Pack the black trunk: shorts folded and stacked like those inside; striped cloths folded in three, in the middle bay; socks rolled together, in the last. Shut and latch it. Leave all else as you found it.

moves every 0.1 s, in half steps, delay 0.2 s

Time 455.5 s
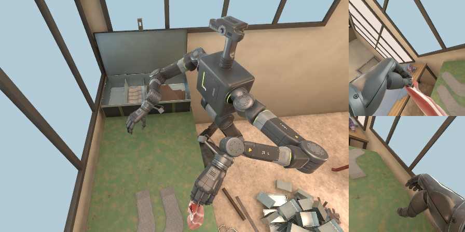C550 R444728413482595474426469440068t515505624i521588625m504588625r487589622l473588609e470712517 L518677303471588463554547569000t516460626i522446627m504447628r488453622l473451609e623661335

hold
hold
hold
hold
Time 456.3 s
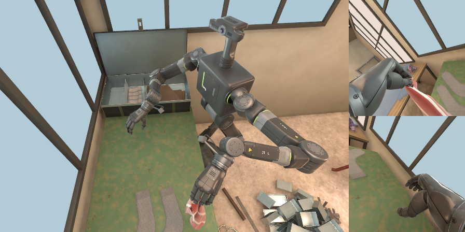C550 R444728413482595474426469440068t515505624i521588625m504588625r487589622l473588609e470712517 L518677303471588463554547569000t516460626i522446627m504447628r488453622l473451609e623661335

hold
hold
hold
hold
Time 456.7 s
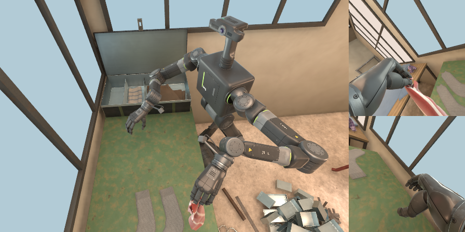C550 R444728413482595474426469440068t515505624i521588625m504588625r487589622l473588609e470712517 L518677303471588463554547569000t516460626i522446627m504447628r488453622l473451609e623661335

hold
hold
hold
hold
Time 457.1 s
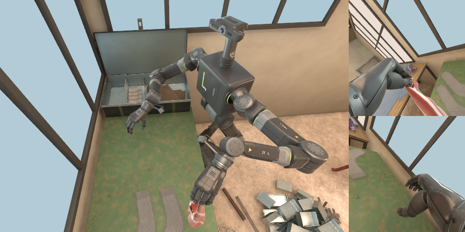C550 R444728413482595474426469440068t515505624i521588625m504588625r487589622l473588609e470712517 L518677303471588463554547569000t516460626i522446627m504447628r488453622l473451609e623661335

hold
hold
hold
hold
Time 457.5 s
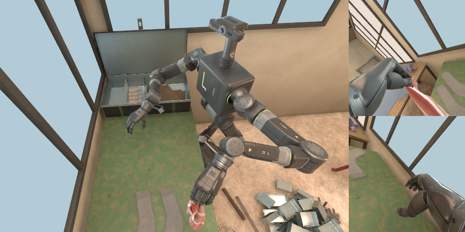C550 R444728413482595474426469440068t515505624i521588625m504588625r487589622l473588609e470712517 L518677303471588463554547569000t516460626i522446627m504447628r488453622l473451609e623661335

hold
hold
hold
hold
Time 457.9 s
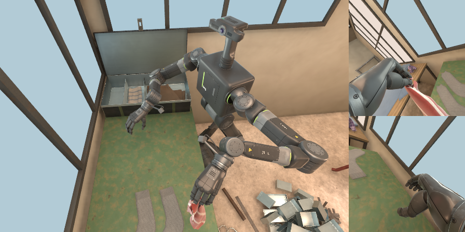C550 R444728413482595474426469440068t515505624i521588625m504588625r487589622l473588609e470712517 L518677303471588463554547569000t516460626i522446627m504447628r488453622l473451609e623661335

hold
hold
hold
hold
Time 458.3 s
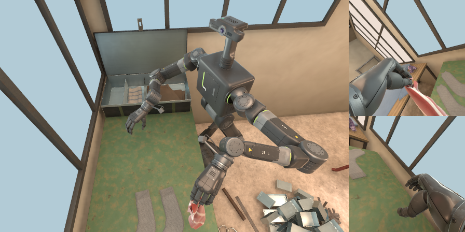C550 R444728413482595474426469440068t515505624i521588625m504588625r487589622l473588609e470712517 L518677303471588463554547569000t516460626i522446627m504447628r488453622l473451609e623661335

hold
hold
hold
hold
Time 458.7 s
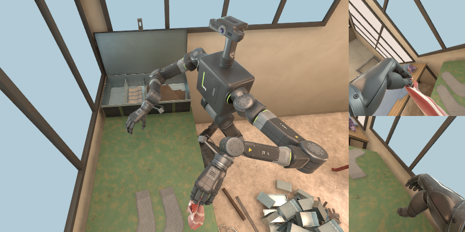C550 R444728413482595474426469440068t515505624i521588625m504588625r487589622l473588609e470712517 L518677303471588463554547569000t516460626i522446627m504447628r488453622l473451609e623661335

hold
hold
hold
hold
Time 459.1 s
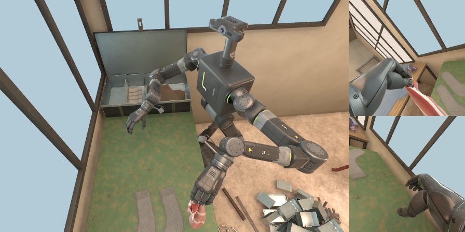C550 R444728413482595474426469440068t515505624i521588625m504588625r487589622l473588609e470712517 L518677303471588463554547569000t516460626i522446627m504447628r488453622l473451609e623661335

hold
B495498495
B483492485
L502494507500500500500 B469485473
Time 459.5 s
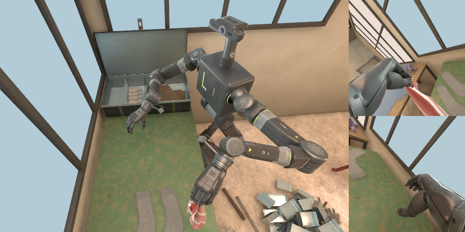C550 R444728413482595474426469440068t515505624i521588625m504588625r487589622l473588609e470712517 L518677303471588463554547569000t516460626i522446627m504447628r488453622l473451609e623661335

B457480463
L512488517 B450478458
B448477457
B454480462
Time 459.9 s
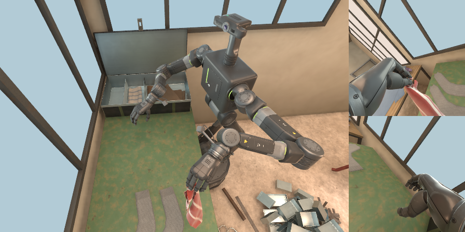C550 R450728434480595476422469446068t515505624i521588625m504588625r487589622l473588609e482712533 L515677318468588465560547565000t516460626i522446627m504447628r488453622l473451609e623661340

B466485471
L489506488 B481491483
hold
hold
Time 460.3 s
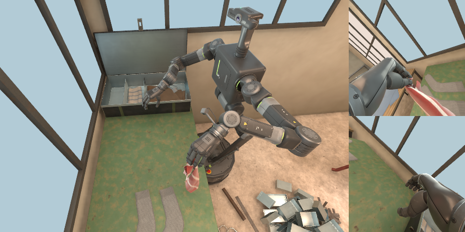C550 R462728461477595477417468454068t515505624i521588625m504588625r487589622l473588609e504712555 L516676339464588468566548558000t516460626i522446627m504447628r488453622l473451609e624661349

hold
hold
hold
hold
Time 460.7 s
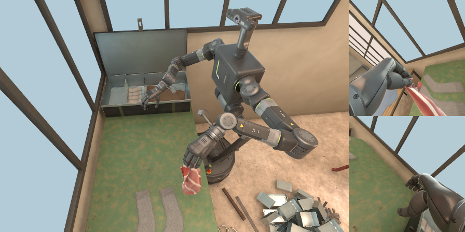C550 R460729459477595478416469454068t515505624i521588625m504588625r487589622l473588609e506712557 L513678337465588469566547558000t516460626i522446627m504447628r488453622l473451609e623661350

hold
hold
hold
L499498502
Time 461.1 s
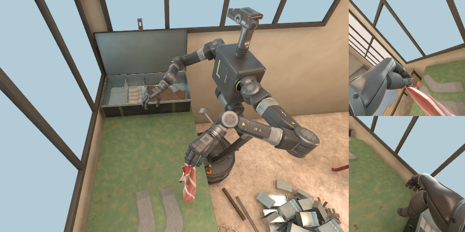C550 R461728460477595478417469454068t515505624i521588625m504588625r487589622l473588609e506712558 L514677339464588469566547558000t516460626i522446627m504447628r488453622l473451609e623661350

hold
hold
hold
R503496500497500498500 L492496514500504500500
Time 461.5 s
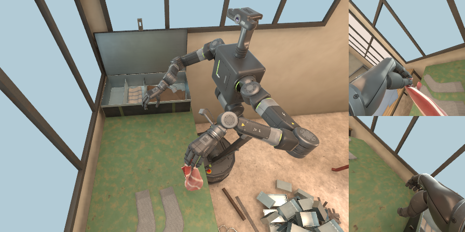C550 R461728460477595478417469454068t515505624i521588625m504588625r487589622l473588609e506712557 L514677338465588469566547558000t516460626i522446627m504447628r488453622l473451609e623661350

R507494495491500495500 L482498526499510502500
R510490490486498492500 L469498542499516502500
R513488487483498489500 L462498551499518502500
R512486484480498487500 L455496559499522502500
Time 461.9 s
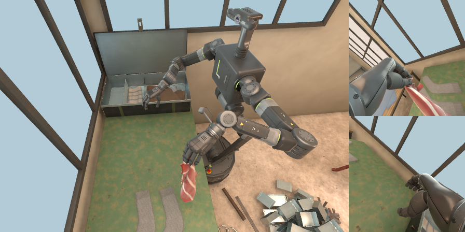C550 R462728459479594474416469455068t515505624i521588625m504588625r487589622l473588609e506713557 L511677341463588470568548555000t516460626i522446627m504447628r488453622l473451609e622662350

R514488483480498487500 L454496558500522503500
R514488483479498488500 L454496558500522503500
R515488484480498489500 L457496558500522503500
R515488484480498487500 L457496558498522503500
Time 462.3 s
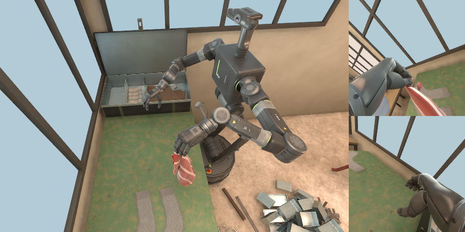C550 R465725455488592462414471458068t515505624i521588625m504588625r487589622l473588609e507715557 L502677353458587476575549544000t516460626i522446627m504447628r488453622l473451609e613667347

R515486484480498487500 L457496558498522503500
R514488486480498487500 L457496558500522503500
R514488486480498489500 L457496558500522503500
R515488484480498489500 L457496558499522502500
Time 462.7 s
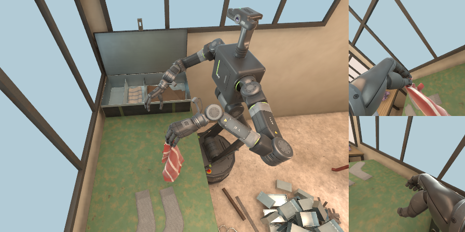C550 R468723451496586449412473461068t515505624i521588625m504588625r487589622l473588609e509717557 L493676364453586482580550532000t516460626i522446627m504448628r488453622l473451609e603673346

R515488484482498488500 L457498558499522502500
R515488484480498487500 L456498555500522503500
R515488484480498487500 L458496556500520503500e450514509
R517488482482498488500 L458496556498520503500e448510510
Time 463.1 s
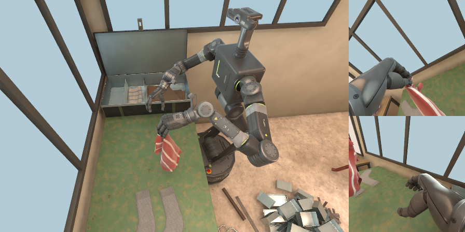C550 R471720446504578438410476463068t515505624i521588625m504588625r487589622l473588609e511720556 L483676376450586489584551519000t516460626i522446627m504448628r488453622l473451609e591678347

R515488484480498489500 L458496556498522503500
R512492489483498492500e508510499 L465498547500518503500
R511492493488498493500 L476496537500512503500
R508494496494500495500 L488496521499506502500
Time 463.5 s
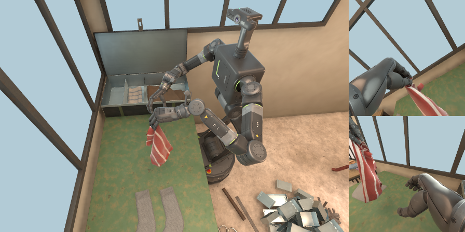C550 R474718442511569428409478465068t515505624i521588625m504588625r487589622l473588609e513723554 L474676386448585496585552506000t516459626i522445627m504448628r488453622l473451609e581681349

hold
hold
hold
hold
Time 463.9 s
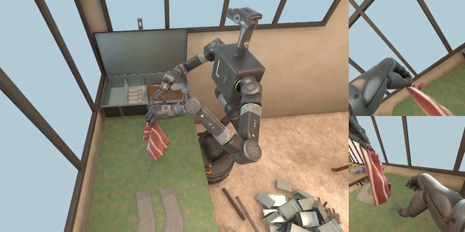C550 R475718441513565426408480466068t515505624i521588625m504588625r487589622l473588609e514724554 L471676390447585498585553503000t516459626i522445627m504448628r488453622l473451609e576682350

hold
L503498505
hold
hold
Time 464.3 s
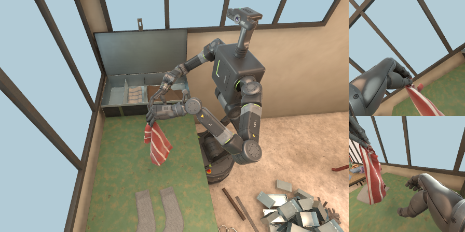C550 R475718441513566426408480466068t515505624i521588625m504588625r487589622l473588609e514724554 L472676390447585498585553503000t516459626i522445627m504448628r488453622l473451609e576682350

hold
hold
hold
hold
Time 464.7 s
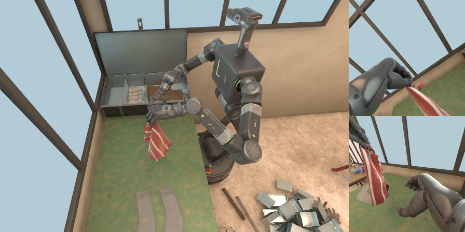C550 R475718441513566426408480466068t515505624i521588625m504588625r487589622l473588609e514724554 L472676390447585498585553503000t516459626i522445627m504448628r488453622l473451609e577682350

hold
hold
hold
hold
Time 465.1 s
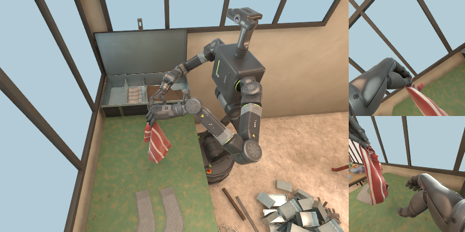C550 R475718441513566426408480466068t515505624i521588625m504588625r487589622l473588609e514724554 L472676390447585498585553503000t516459626i522445627m504448628r488453622l473451609e577682350

hold
hold
hold
hold
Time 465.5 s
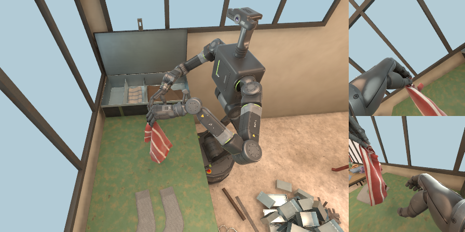C550 R475718441513566426408480466068t515505624i521588625m504588625r487589622l473588609e514724554 L472676390447585498585553503000t516459626i522445627m504448628r488453622l473451609e577682350

hold
hold
hold
hold
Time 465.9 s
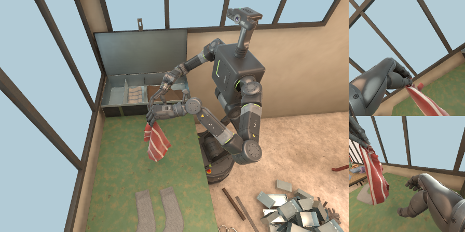C550 R475718441513566426408480466068t515505624i521588625m504588625r487589622l473588609e514724554 L472676390447585498585553503000t516459626i522445627m504448628r488453622l473451609e577682350

hold
hold
hold
hold
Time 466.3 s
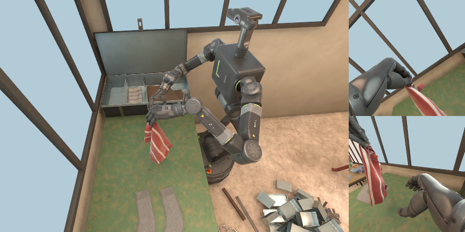C550 R475718441513566426408480466068t515505624i521588625m504588625r487589622l473588609e514724554 L472676390447585498585553503000t516459626i522445627m504448628r488453622l473451609e577682350

hold
hold
hold
hold
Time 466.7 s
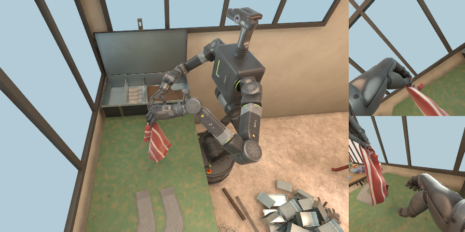C550 R475718441513566426408480466068t515505624i521588625m504588625r487589622l473588609e514724554 L472676390447585498585553503000t516459626i522445627m504448628r488453622l473451609e577682350

hold
hold
hold
hold
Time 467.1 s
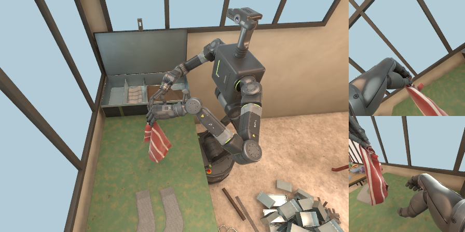C550 R475718441513566426408480466068t515505624i521588625m504588625r487589622l473588609e514724554 L472676390447585498585553503000t516459626i522445627m504448628r488453622l473451609e577682350

hold
L503496502500506500500
L504496501500514500500
L507494498500522500500
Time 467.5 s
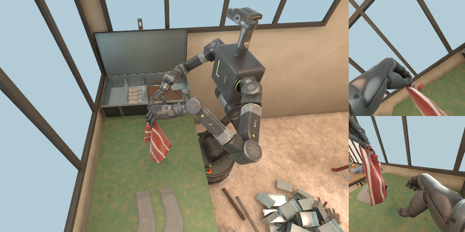C550 R475718441513566426408480466068t515505624i521588625m504588625r487589622l473588609e514724554 L472676390447585498585553503000t516459626i522445627m504448628r488453622l473451609e577682350

L508494496500526500500
L507492498500530500500
L507492498500530500500
L507492498500530500500
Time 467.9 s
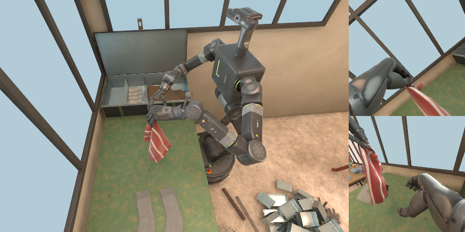C550 R475718441513566426408480466068t515505624i521588625m504588625r487589622l473588609e514724554 L473676389448585506584553489000t516459626i522445627m504448628r488453622l473451609e580681349

L507492498500530500500
L507492498500530500500
L507494498500530500500
L507494501500530500500
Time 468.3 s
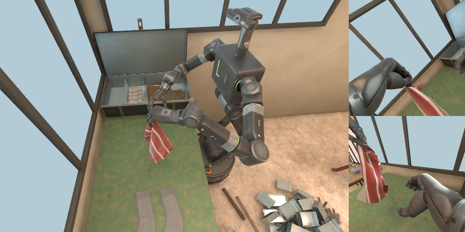C550 R475718441513566426408480466068t515505624i521588625m504588625r487589622l473588609e514724554 L474675389450585518580553471000t517459626i522445627m504448628r488453622l473451609e583680349

L506494499500532500500
L506494499500532500500
L506494499500530500500i496529486
L507492501500530500500
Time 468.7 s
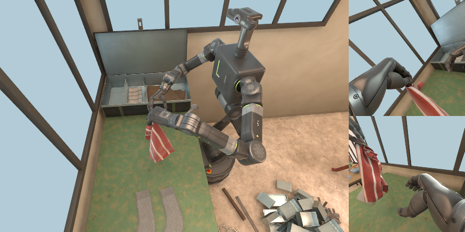C550 R475718441513566426408480466068t515505624i521588625m504588625r487589622l473588609e514724554 L475674388455585528572553455000t516458626i522445627m504448628r488453622l473451609e580681349

L506490499500530500500
L506492499500530500500
L506494499500530500500
L506494499500530500500
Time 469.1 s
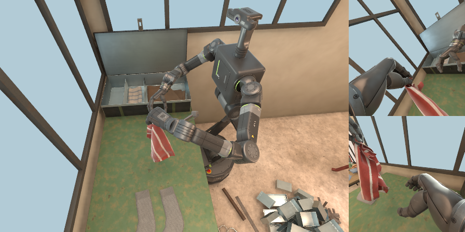C550 R475718441513566426408480466068t515505624i521588625m504588625r487589622l473588609e514724554 L476673388462585537561553441000t516458626i523445627m504449628r488453622l473451609e575683351

L506492499500530500500
L506492499500530500500
L506492499500530500500
L506494499498530499500
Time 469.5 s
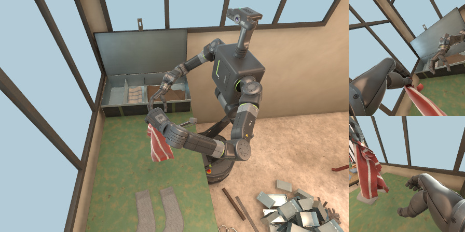C550 R475718441513566426408480466068t515505624i521588625m504588625r487589622l473588609e514724554 L477672387471584545547553430000t516458626i523445627m504449627r488453622l473451609e567683354

L506494499497530500500
L504492501499530502500
L506492502500530500500
L506494502498524499500
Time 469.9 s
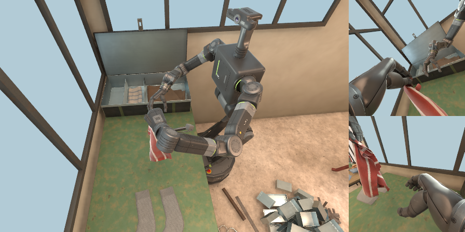C550 R475718441513566426408480466068t515505624i521588625m504588625r487589622l473588609e514724554 L479671387481585549530553421000t516457626i523445627m504449627r488453622l473451609e558680358

L504496501498518499500
hold
hold
hold
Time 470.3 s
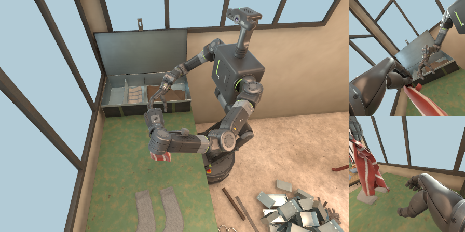C550 R475718441513566426408480466068t515505624i521588625m504588625r487589622l473588609e514724554 L479671387489585552518553417000t516457626i523445627m504449627r488453622l473451609e551677362

hold
hold
hold
hold
